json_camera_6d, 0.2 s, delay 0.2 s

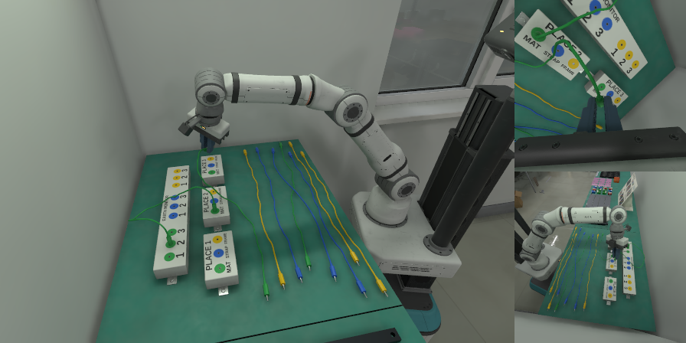R -152 -74 829, -18 56 81, -85 -50 16, 11. Base. Camera 1424, -1 -81 -59
{"arm": {"position": [-0.152, -0.074, 0.829], "rotation": [-0.496, 0.656, -0.569, -0.850, -0.501, 0.163], "gripper": 0.011}, "base": [0.000, 0.000, 0.000]}

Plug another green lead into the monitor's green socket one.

{"arm": {"position": [-0.172, -0.026, 0.750], "rotation": [-0.649, 0.409, -0.642, -0.713, -0.623, 0.324], "gripper": 0.000}, "base": [0.000, 0.000, 0.000]}
